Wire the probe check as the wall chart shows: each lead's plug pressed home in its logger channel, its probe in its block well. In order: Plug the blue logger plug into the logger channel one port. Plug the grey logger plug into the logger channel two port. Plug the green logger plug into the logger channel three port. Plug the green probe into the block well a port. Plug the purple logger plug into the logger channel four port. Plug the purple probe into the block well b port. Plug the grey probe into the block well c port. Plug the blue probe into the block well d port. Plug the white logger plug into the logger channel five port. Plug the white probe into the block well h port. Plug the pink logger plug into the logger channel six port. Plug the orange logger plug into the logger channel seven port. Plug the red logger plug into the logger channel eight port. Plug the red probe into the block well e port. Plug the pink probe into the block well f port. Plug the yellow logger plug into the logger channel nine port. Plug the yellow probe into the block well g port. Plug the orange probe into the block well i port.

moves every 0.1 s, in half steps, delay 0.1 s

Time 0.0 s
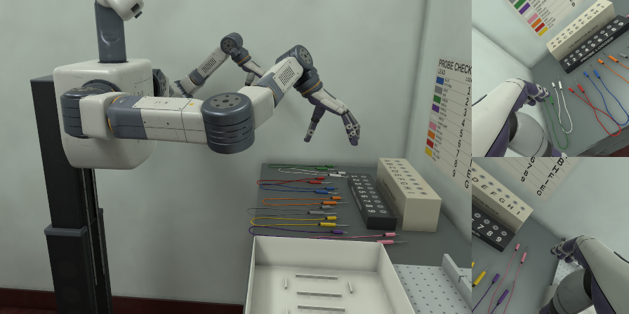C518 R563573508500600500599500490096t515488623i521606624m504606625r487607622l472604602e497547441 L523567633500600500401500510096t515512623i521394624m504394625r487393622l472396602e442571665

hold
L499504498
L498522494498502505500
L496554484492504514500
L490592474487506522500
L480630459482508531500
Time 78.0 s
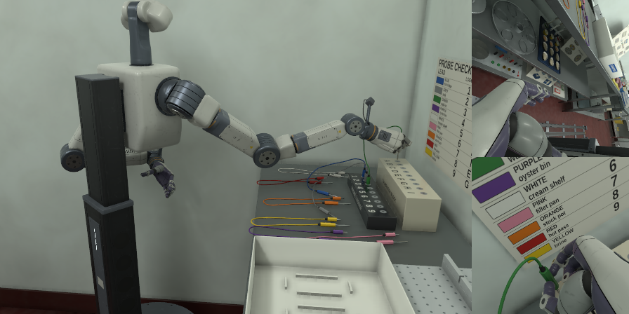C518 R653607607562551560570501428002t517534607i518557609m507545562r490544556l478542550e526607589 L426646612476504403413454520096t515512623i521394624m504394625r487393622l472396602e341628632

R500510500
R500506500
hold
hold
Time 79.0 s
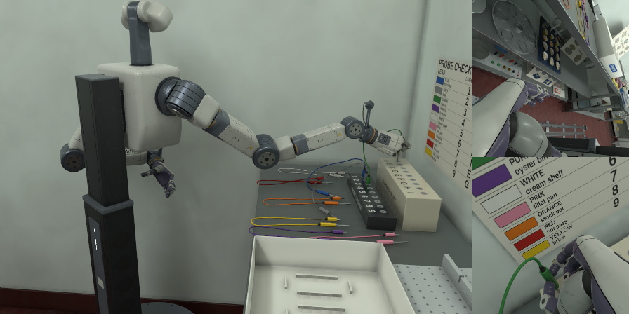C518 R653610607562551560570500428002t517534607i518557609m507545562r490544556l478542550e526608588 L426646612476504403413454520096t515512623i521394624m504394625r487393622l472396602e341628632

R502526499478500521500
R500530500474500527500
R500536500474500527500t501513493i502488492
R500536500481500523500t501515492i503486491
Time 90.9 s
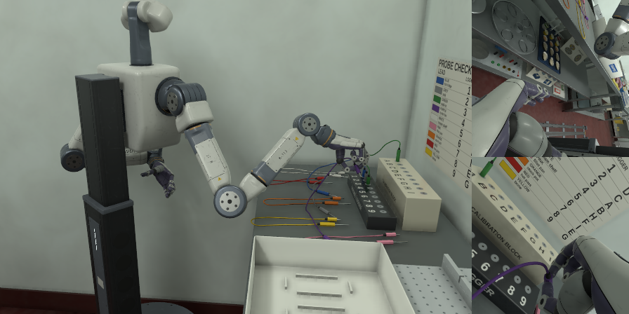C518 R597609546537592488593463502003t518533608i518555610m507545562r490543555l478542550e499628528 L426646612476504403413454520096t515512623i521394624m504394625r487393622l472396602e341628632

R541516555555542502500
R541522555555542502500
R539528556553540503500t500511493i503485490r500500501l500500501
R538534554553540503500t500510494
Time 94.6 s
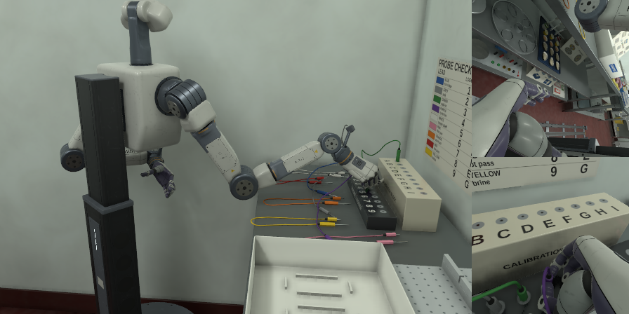C518 R620634580541583538569499428003t519533608i518555610m507545563r490543556l478542551e507629570 L426646612476504403413454520096t515512623i521394624m504394625r487393622l472396602e341628632

R499522503
R499524503
R499528503
R499532503
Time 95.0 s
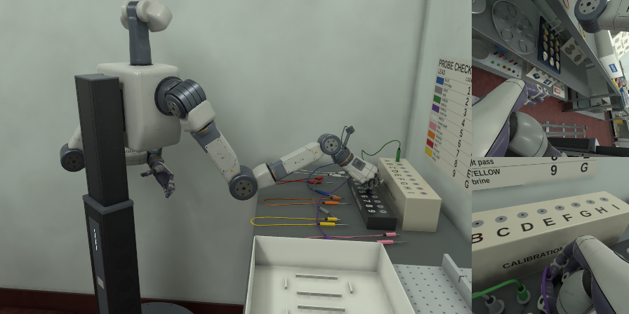C518 R620635580542582538569499428002t519533608i518555610m507545563r490543556l478542551e507630570 L426646612476504403413454520096t515512623i521394624m504394625r487393622l472396602e341628632

hold
hold
R501524504
hold
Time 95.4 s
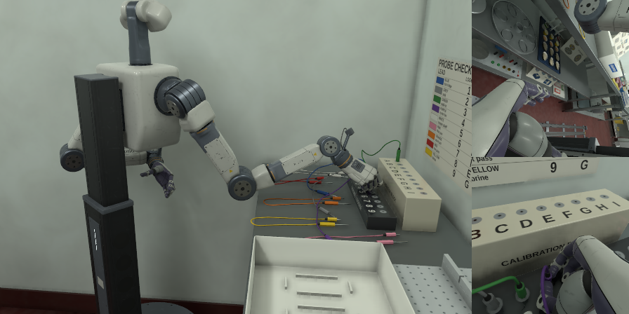C518 R620637579542582538569499428002t520533607i518555610m507545563r490543556l478542551e506630570 L426646612476504403413454520096t515512623i521394624m504394625r487393622l472396602e341628632

hold
hold
R501510504500498504500t500519488i505479484m500500501l501499501
R501500504t499511494i503490491m500499505r500499502l500500502
Rt498500498i500505497m499501507r500498505l501497505
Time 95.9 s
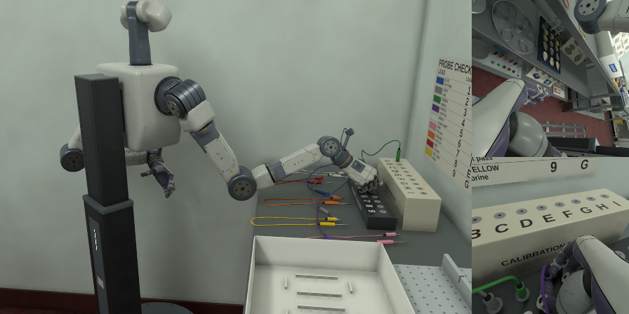C518 R620637579541583538569499428002t520533607i518555610m507545563r490543556l478542551e506630570 L426646612476504403413454520096t515512623i521394624m504394625r487393622l472396602e341628632

R501498502t497495500i499510498m499499509r500498509l500498504
R500498500i499511499l500499503
Rt498494501m500499504l500500502
Rt500498500i500502500r500500502
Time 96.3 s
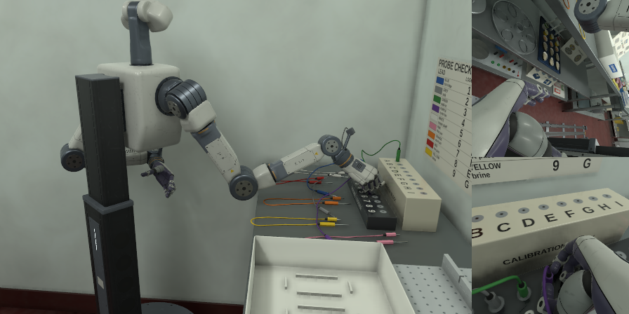C518 R620637580540583539570500429010t518529607i518564608m506544572r490540564l478540556e507630570 L426646612476503403413454520096t515512623i521394624m504394625r487393622l472396602e341628632

Rt500500499m500500501l501500502
Rm500500501
R497494499l500500502
R494486496t500501500
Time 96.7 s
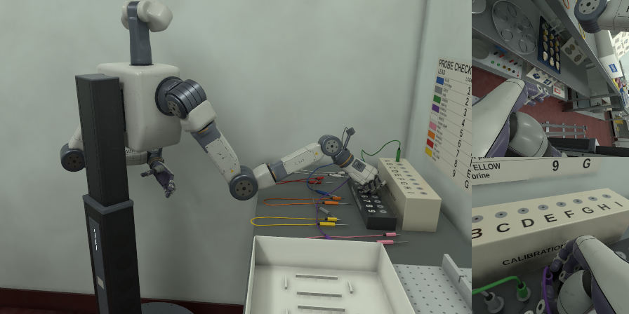C518 R620637580540583539570500429012t517528606i518566608m506544574r490540566l479540558e507630570 L426646612476504403413454520096t515512623i521394624m504394625r487393622l472396602e341628632

R486472486498500501500
R477460475494498500500l501499501
R464456456486492503500
R451462440474484506500
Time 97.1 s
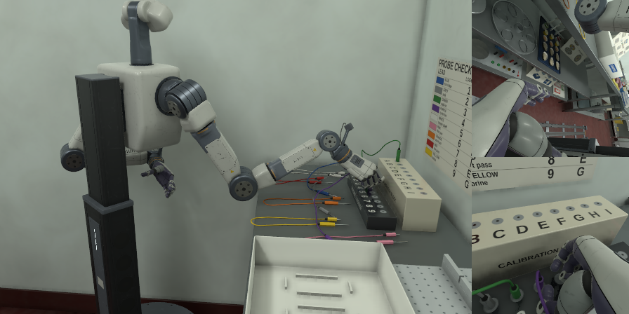C518 R617631576539584537570498429011t517529606i518566608m506544574r490540566l479539560e507630569 L426646612476503403413454520096t515512623i521394624m504394625r487393622l472396602e341628632

R440474423463476510500
R433490410451470513500
R428500404446466515500e464510385
R428506404444464516500e454504378
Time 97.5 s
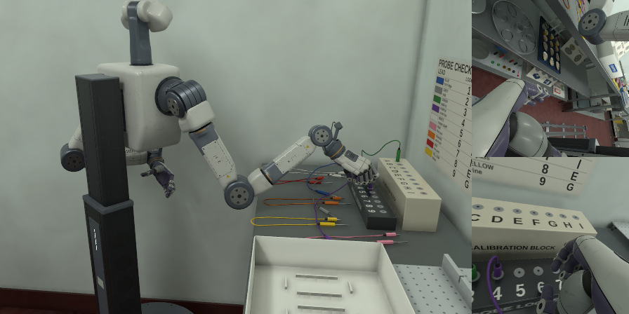C518 R605627561529594519581486443011t517529606i518566608m506544574r490540566l479539560e503632556 L426646612476504403413454520096t515512623i521394624m504394625r487393622l472396602e341628632

R428508404444462516500
R429508407444462516500
R431510411444460516500
R432510413446460517500
